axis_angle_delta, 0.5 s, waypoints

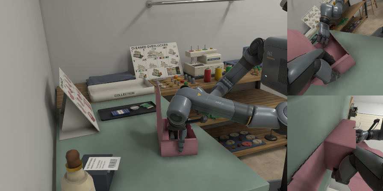R 634 -52 34, 85 -18 -50, 20 98 -1, 0, tips 16 36 108, 24 52 110, 6 45 64, -14 43 56. L 629 165 39, 1 6 -100, 12 99 7, 4, tips 18 -34 123, 24 -55 122, 6 -55 121, -14 -44 56. Base. Camera 864 1034 581, -11 -94 -33, -99 13 -5

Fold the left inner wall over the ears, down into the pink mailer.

right position: 0.4 -0.2 3.1; rotation: 0.10 0.99 -0.01 13.7; gripper: 1.1; thumb: 0.0 -1.2 0.1; index: 0.1 1.4 -0.1; middle: 0.0 -0.1 0.5; ring: 0.0 -0.1 0.5
left position: -0.3 0.7 -0.6; rotation: -0.83 -0.55 0.12 8.7; gripper: 0.0; thumb: 0.2 -2.7 -1.2; index: -0.1 0.8 -0.4; middle: 0.0 0.6 -0.4; ring: 0.0 0.1 0.0
base: 0.0 0.0 0.1
